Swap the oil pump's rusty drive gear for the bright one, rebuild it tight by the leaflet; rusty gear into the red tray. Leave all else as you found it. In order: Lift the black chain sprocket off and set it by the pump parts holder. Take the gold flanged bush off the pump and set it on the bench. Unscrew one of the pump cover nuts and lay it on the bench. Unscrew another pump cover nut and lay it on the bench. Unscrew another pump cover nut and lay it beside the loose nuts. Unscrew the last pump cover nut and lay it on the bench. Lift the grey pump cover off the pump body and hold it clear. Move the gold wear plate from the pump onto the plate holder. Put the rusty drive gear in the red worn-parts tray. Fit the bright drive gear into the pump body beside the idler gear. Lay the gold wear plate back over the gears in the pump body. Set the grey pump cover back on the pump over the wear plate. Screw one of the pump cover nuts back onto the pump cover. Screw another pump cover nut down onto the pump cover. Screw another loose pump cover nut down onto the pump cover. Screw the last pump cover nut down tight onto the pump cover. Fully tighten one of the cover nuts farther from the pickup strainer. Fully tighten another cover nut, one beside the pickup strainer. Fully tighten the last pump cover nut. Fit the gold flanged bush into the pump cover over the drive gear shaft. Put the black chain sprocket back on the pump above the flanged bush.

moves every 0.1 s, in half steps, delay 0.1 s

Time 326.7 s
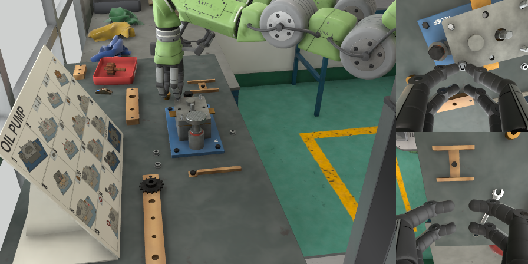C532 R497623569500600500401500487018t518483631i518517630m482517630r482483630e564584537 L482628500500600500494500400009t519512646i518487647m482488647r482511646e548567460

L508498481502382501500t500499500i500501500
L512498482500382500500t500498500i500502500m500503500r500497500
L515498486500382500500t500496500i500505500m500505500r500495500
L516500487500388500500t500496500i500505500m500505500
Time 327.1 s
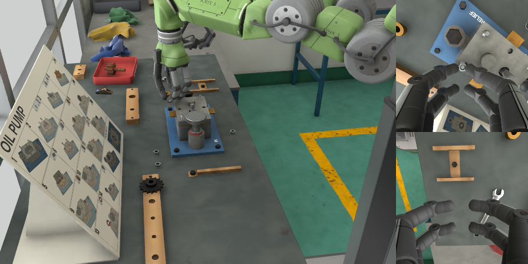C532 R497623569500600500401500487018t518483631i518517630m482517630r482483630e564584537 L484627496499600500579500439006t519511646i518488647m482490647r482510647e551563457

L513502492500428500500t500496500i500505500m500506500r500495500
L508500496500472500500t500496500i500501500r500496500
L504500498500498500500t500495500i500499500
L500502500500514500500t500492497i500513495m500513494r500487494
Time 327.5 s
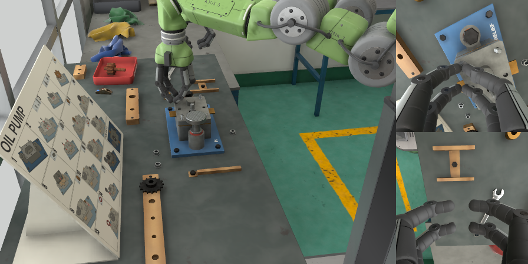C532 R497623569500600500401500487018t518483631i518517630m482517630r482483630e564584537 L485627495499600500595501467000t519506646i518491647m482493648r482507647e553563456

L495502504498554499500t500485492i500526487m500525485r500475486
L490502508498596499500t500479487i500533480m500533478r500467479
L489502509500616500500r500468479
L492502512500620500500
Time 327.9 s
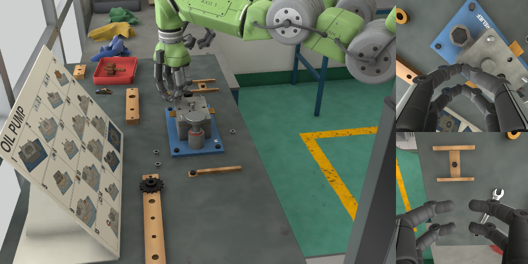C532 R497623569500600500401500487018t518483631i518517630m482517630r482483630e564584537 L483627497500600500562500421000t518506646i518493647m482495647r482505646e550565457

L495502514499620502500
L499502516499622502500
L503502517500622500500
L506502516500620500500
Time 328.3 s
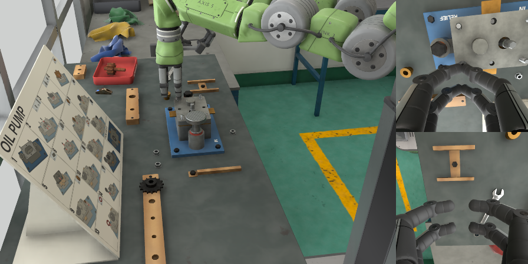C532 R497623569500600500401500487018t518483631i518517630m482517630r482483630e564584537 L482627500500600500490500401000t518506646i518493647m482495647r482505646e549567459

L510502514502620501500
L512502511502612501500r500470480
L508502506500570500500t500485491i500524486m500523486r500478486
L502500501499516502500t500497497i500508495m500507495r500494495
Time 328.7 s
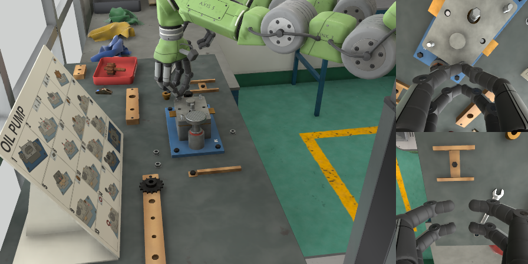C532 R497623569500600500401500487018t518483631i518517630m482517630r482483630e564584537 L484627503500600500420500440000t518506646i518493647m482495647r482505646e549570461

L496500495502456501500t500505500i500497500m500495500r500506500
L492498487502408501500t500506500i500495500m500493500r500507500
L491498482500386500500t500506501i500494501r500506501
L496498481500382500500
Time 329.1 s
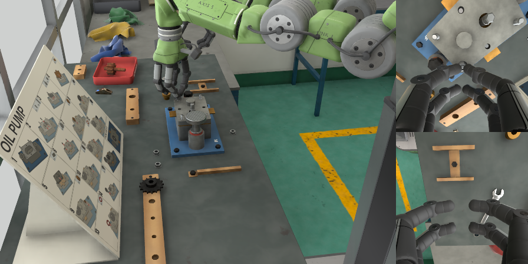C532 R497623569500600500401500487018t518483631i518517630m482517630r482483630e564584537 L482628501500600500462500408006t518512646i518489646m482490646r482511646e548567460

L502498479502382501500t500501500
L506498480502382501500i500499500
L508498481500382500500t500499500i500501500
L512498482500382500500t500498500i500503500m500502500r500498500
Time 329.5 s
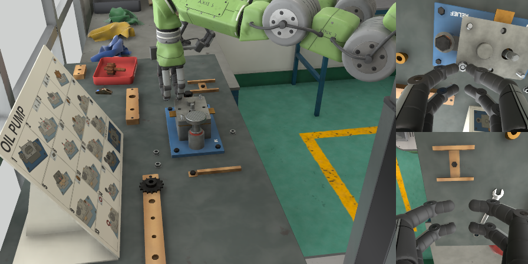C532 R497623569500600500401500487018t518483631i518517630m482517630r482483630e564584537 L483628497500600500546500411009t518512646i518487647m482488646r482512646e550564458

L515500486500380500500t500496500i500505500m500505500r500495500
L515500488500390500500t500496500i500505500
L513500492500430500500t500496500i500505500m500505500r500495500
L508500496500474500500t500496500i500499500m500505500r500495500
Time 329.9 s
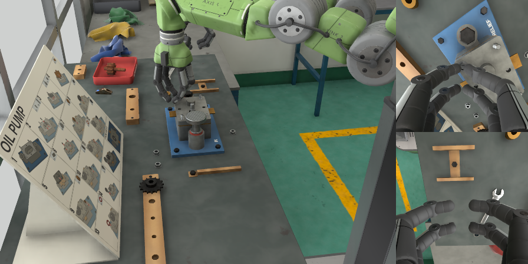C532 R497623569500600500401500487018t518483631i518517630m482517630r482483630e564584537 L485627495499600500592500462002t518509646i518491647m482492647r482508647e552563456

Lt500496500
Lt500493497i500513495m500512495r500488495
Lt500485492i500526487m500523486r500476486
L501502498500502500500t500479487i500534479m500532478r500468478
L501502498500512500500m500531479r500469479
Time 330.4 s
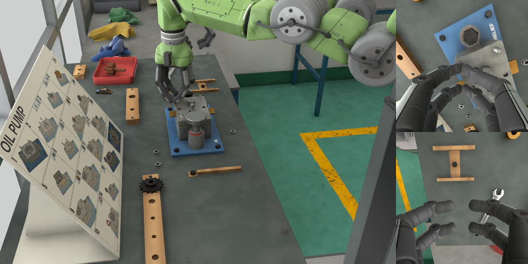C532 R497623569500600500401500487018t518483631i518517630m482517630r482483630e564584537 L485627495500600500594500467000t518506646i518493647m482495646r482505646e552563456

L496502502500552500500m500530480r500470480
L491502506500596500500
L490502510498616499500
L494502513499620502500
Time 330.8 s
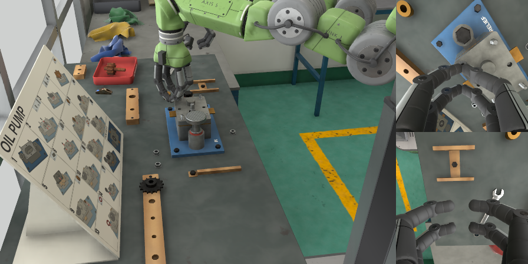C532 R497623569500600500401500487018t518483631i518517630m482517630r482483630e564584537 L483627496500600500570500428000t518506646i518493647m482495646r482505646e550565457

L497502515499622502500
L500502514500622500500
L504502515500620500500
L507502514500620500500
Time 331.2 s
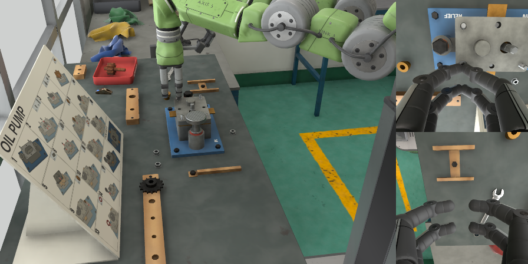C532 R497623569500600500401500487018t518483631i518517630m482517630r482483630e564584537 L482627500500600500490500401000t518506646i518493647m482495646r482505646e548567460

L510502514499622502500
L512502511501612503500i500532480m500529481r500470481
L508502506502570501500t500485491i500524486m500522487r500478487
L503500499500516500500t500496497i500508495m500506496r500494496
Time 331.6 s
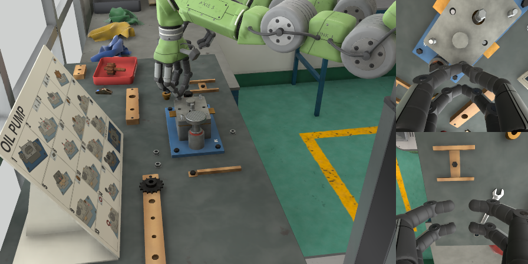C532 R497623569500600500401500487018t518483631i518517630m482517630r482483630e564584537 L484627503500600500425500434000t519506646i518493647m482495646r482505646e549570461

L496500492500454500500t500505500i500496500m500494500r500506500
L492500487502408501500t500506500i500494500m500493500r500507500
L492498483502386501500t500506501i500494501m500494501
L496498481500382500500t500503501i500495501
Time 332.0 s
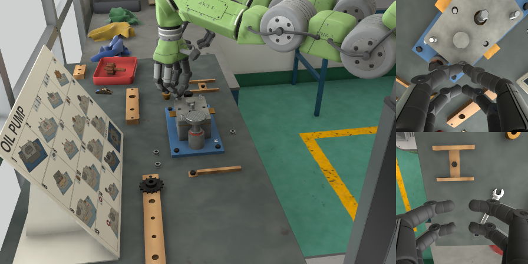C532 R497623569500600500401500487018t518483631i518517630m482517630r482483630e564584537 L483628502500600500443500418002t518509646i518491646m482492646r482509646e549569461

L502496479500382500500i500498501
L506496480500382500500i500500501
L508498481500382500500i500501500
L511500483500382500500t500497500i500504499m500503500r500498500
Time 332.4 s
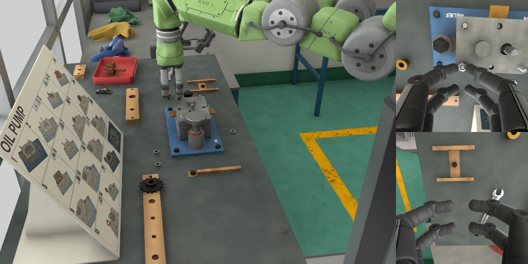C532 R497623569500600500401500487018t518483631i518517630m482517630r482483630e564584537 L483628498500600500536500407009t518512647i518487647m482488647r482512646e550564458

L515500486500382500500t500495500i500507499m500505500r500496500
L516500487500388500500t500495500
L513500492500428500500t500494500i500502500m500505500r500496500
L508502496500470500500i500498500m500504500r500496501
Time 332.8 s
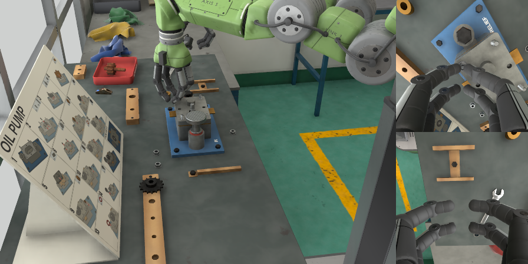C532 R497623569500600500401500487018t518483631i518517630m482517630r482483630e564584537 L485627495500600500593500463000t518508647i518492647m482492647r482509646e552563456

L504502498500498500500r500496501
L500502500500516500500t500495498i500508497m500507497r500494497
L495504504500556500500t500487493i500521491m500519490r500482490
L490504508500596500500t500479488i500531483m500529482r500472482
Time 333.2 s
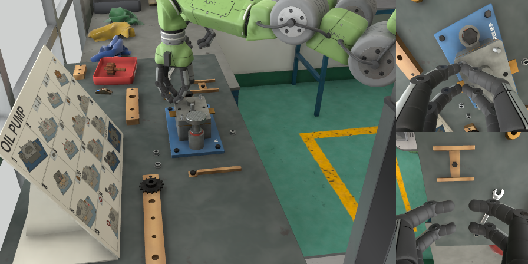C532 R497623569500600500401500487018t518483631i518517630m482517630r482483630e564584537 L485627495500600500592500460000t518505647i518492646m482494647r482507647e552564456

L490502510500616500500t500477486i500533480m500531480r500470481
L491502513499620502500r500471481
L494502515499622502500
L499502516499622502500
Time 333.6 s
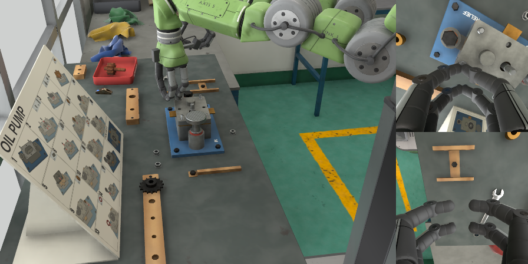C532 R497623569500600500401500487018t518483631i518517630m482517630r482483630e564584537 L483627498500600500533500406000t518505647i518492647m482496646r482506646e549566459

L503502517500622500500
L506502516500620500500
L512502515502620501500
L513502513501614503500m500529481
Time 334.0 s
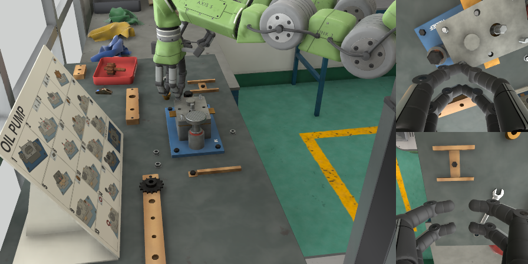C532 R497623569500600500401500487018t518483631i518517630m482517630r482483630e564584537 L483627501500600500449500414000t518505647i518492647m482496646r482506646e548569461

L510502507499572502500t500484491i500525486m500521487r500479488
L503502502500516500500t500497496i500509495m500505496r500494496
L496500495502456501500t500506499i500497499m500494500r500505500
L492500487502408501500t500507500i500495500m500493501r500506501
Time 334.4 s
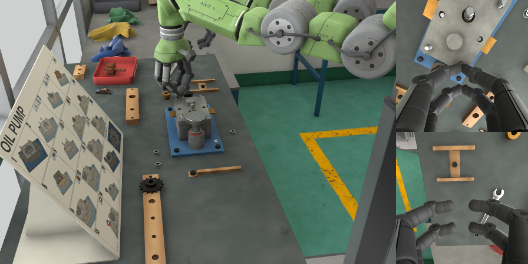C532 R497623569500600500401500487018t518483631i518517630m482517630r482483630e564584537 L484628503500600499423500436000t518506646i518493646m482495646r482506646e549570461

L492498483500386500500i500494501m500494501
L496498481500382500500i500495501
L502498479502382501500i500498500
L506498480502382501500
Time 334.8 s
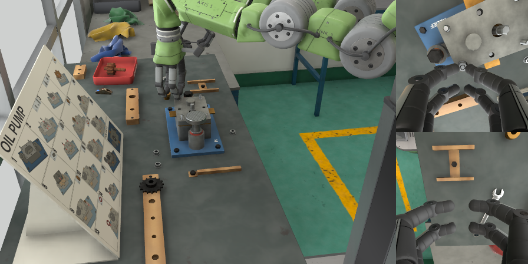C532 R497623569500600500401500487018t518483631i518517630m482517630r482483630e564584537 L482628500500600500483500401008t518512646i518488646m482489647r482511647e548567460

L508498481500382500500i500501500
L512498482500382500500t500497500i500502500m500503500r500497500
L515500486500382500500t500495500i500504500m500505500r500495500
L515500488500390500500i500504500r500495500
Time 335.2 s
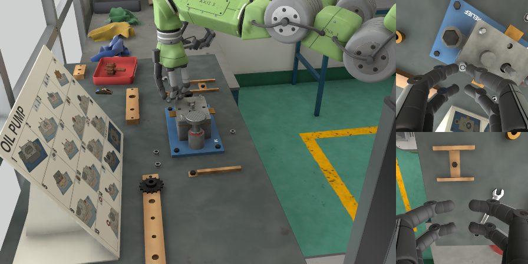C532 R497623569500600500401500487018t518483631i518517630m482517630r482483630e564584537 L483628497500600500564500424008t518512647i518488646m482488647r482511647e550563457

L513500492500430500500t500495500i500504500m500505500r500495500
L508500496500474500500t500495500i500504500m500504500r500496500
Li500505500
Lt500497498i500505498m500507497r500493497
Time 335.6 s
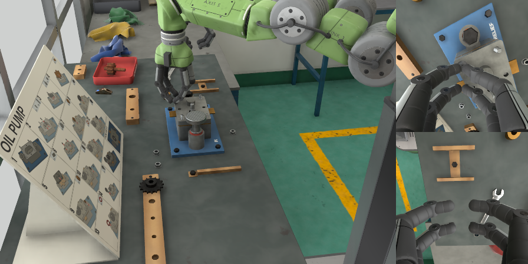C532 R497623569500600500401500487018t518483631i518517630m482517630r482483630e564584537 L485628495500600500594500467000t518506647i518491647m482493647r482507647e552563456

Lt500488494i500518491m500519490r500480490
L503502499500502500500t500480489i500529483m500530482r500470482
L501502498500512500500t500477487i500532480m500533479r500467479
L496502502500554500500r500468479
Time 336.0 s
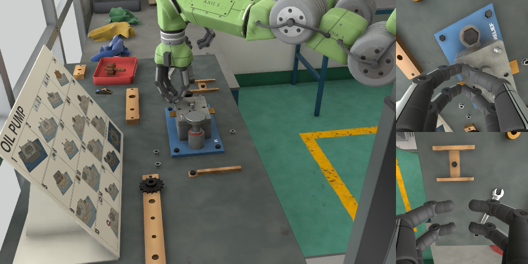C532 R497623569500600500401500487018t518483631i518517630m482517630r482483630e564584537 L485627495500600500593500464000t518506647i518493647m482495646r482505647e552563456

L491502506500596500500
L490502510500616500500
L493502514500620500500
L497502515499620502500
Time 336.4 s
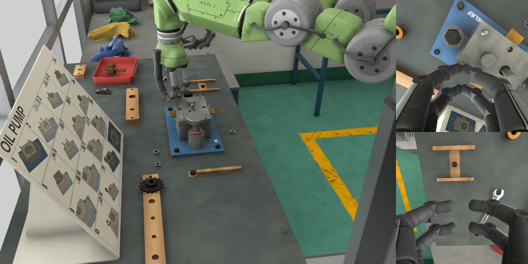C532 R497623569500600500401500487018t518483631i518517630m482517630r482483630e564584537 L483628497500600500543500410000t518506647i518493647m482495646r482505647e549565458

L499502516499620502500
L503502517500620500500
L506502516500620500500
L512502515500622500500
